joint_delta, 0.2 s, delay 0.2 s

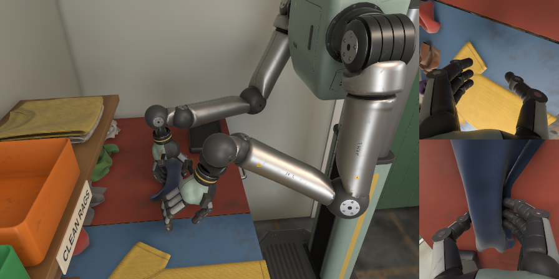R joints 22 -9 -25 76 15 -107 14, 526 -25 822, -13 0 -99, 99 -4 -13, 53, tips 0 -37 145, 23 33 146, 0 34 146, -23 34 146. L joints -2 14 -16 122 61 -96 -25, 488 261 903, 42 -1 -91, -88 -27 -40, 59, tips 0 39 145, 23 -37 147, 0 -37 146, -23 -38 147. Torso joints 812. Base. Camera 444 830 1511, -5 -84 -54, -100 7 -3

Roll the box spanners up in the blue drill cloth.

R498501502500501510500516t500495500i500512500m500511500r500511500 L501500500500500500500501t500500500i500500500m500500500r500500500 B500500500
